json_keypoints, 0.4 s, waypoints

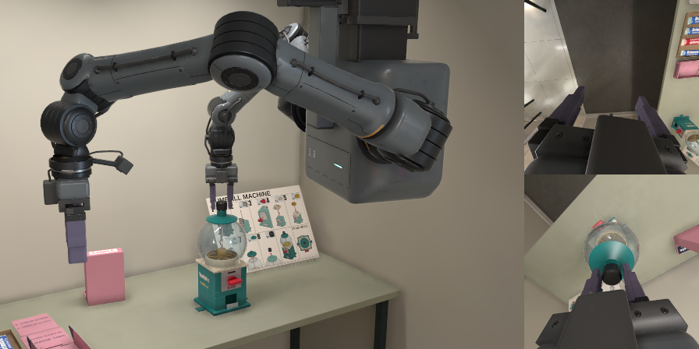R 144 -634 326, -1 0 -100, 98 -21 -1, 40. L 595 109 493, 0 0 -100, 0 -100 0, 94. Base. Camera 626 1193 864, -31 -92 -23, -95 31 1
{"right": {"points": [144.6, -634.3, 445.9, 114.6, -627.9, 326.0, 173.3, -640.7, 325.7]}, "left": {"points": [595.3, 108.5, 612.8, 595.3, 51.6, 492.8, 595.4, 165.6, 492.8]}, "base": [0.0, 0.0, 0.000]}

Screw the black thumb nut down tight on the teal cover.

{"right": {"points": [143.8, -634.4, 446.7, 120.1, -652.8, 326.7, 166.9, -615.3, 326.7]}, "left": {"points": [595.6, 107.7, 613.2, 595.6, 50.7, 493.2, 595.6, 164.7, 493.2]}, "base": [0.3, 1.3, 0.000]}
